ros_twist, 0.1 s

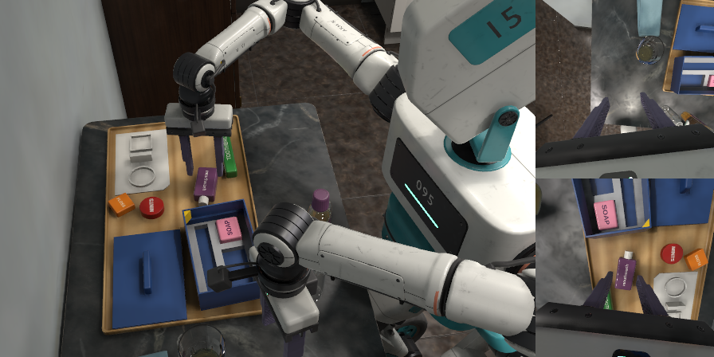R 404 -394 72, 0 0 -100, 91 -42 -1, 53. L 440 99 197, 0 0 -100, 0 -100 0, 70. Base. Camera 629 508 1047, -26 -62 -74, -92 38 0

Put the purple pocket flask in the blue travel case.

right_twist: {linear: {x: 0.000, y: 0.000, z: 0.000}, angular: {x: 0.00, y: 0.00, z: 0.00}}
right_gripper: {position: 0.053}
left_twist: {linear: {x: 0.000, y: 0.000, z: 0.000}, angular: {x: 0.00, y: 0.00, z: 0.00}}
left_gripper: {position: 0.070}
cmd_vel: {linear: {x: 0.000, y: 0.000}, angular: {z: 0.00}}
